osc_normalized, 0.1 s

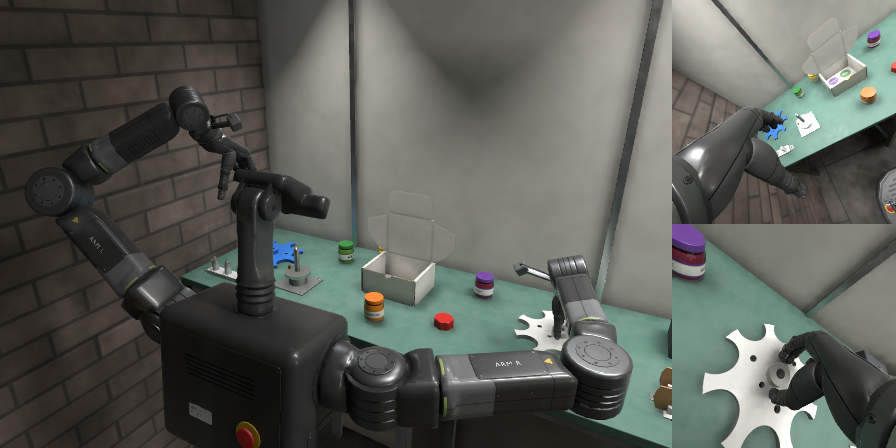R 615 -452 31, 0 0 -100, 99 -17 0, 49, tips 14 15 125, 24 79 125, 6 79 126, -10 40 66, -21 39 59. L 317 255 375, 0 0 -100, -100 0 0, 96, tips 15 12 123, 21 -106 124, 4 -106 125, -13 -107 122, -28 -104 102. Base. Camera -477 -464 687, 81 47 -36, 49 -87 -3

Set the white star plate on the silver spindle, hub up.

[0.000, 0.001, -0.004, 0.000, 0.000, 0.000, -0.04, 0.000, 0.000, 0.000, 0.000, 0.000, 0.000, 0.000, 0.000, 0.000, 0.000, 0.000, 0.000, 0.000, 0.000, 0.000, 0.000, 0.000, 0.000, 0.000, 0.000, 0.000, -1.00, 0.000, 0.000, 0.000, 0.000, 0.000, 0.000, 0.000, 0.000, 0.000, 0.000, 0.000, 0.000, 0.000, 0.000, 0.000, 0.000, 0.000, 0.000]
